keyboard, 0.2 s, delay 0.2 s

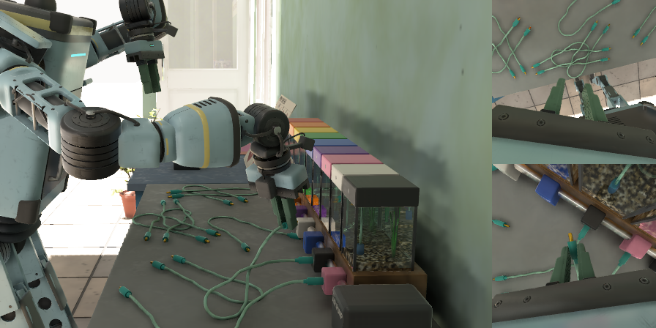R 83 342 1195, 23 94 25, 75 -1 -66, 12. L -242 121 1659, 20 98 -8, -39 0 -92, 30. Base. Camera 1294, 0 19 98, 100 -1 0

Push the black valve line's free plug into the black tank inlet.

R> d14 r31 s32 e15 x12
